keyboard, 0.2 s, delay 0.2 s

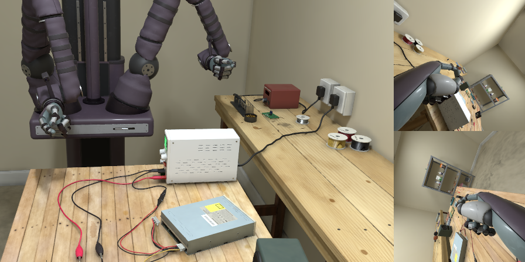R -313 428 1159, 84 -13 -52, -46 32 -83, 0, tips 33 95 106, 30 124 138, 6 29 73, -8 29 62, -22 30 59. L 75 355 1574, -41 -5 -91, -91 -2 41, 0, tips 35 -88 105, 29 -117 140, 5 -32 67, -8 -29 61, -21 -30 56. Camera 647, 2 36 93, 100 -5 0

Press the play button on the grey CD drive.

R> d16 f3 s12 i2 q2 j1 index 1 -1 0 L> d8 f7 s27 i2 e3 l1
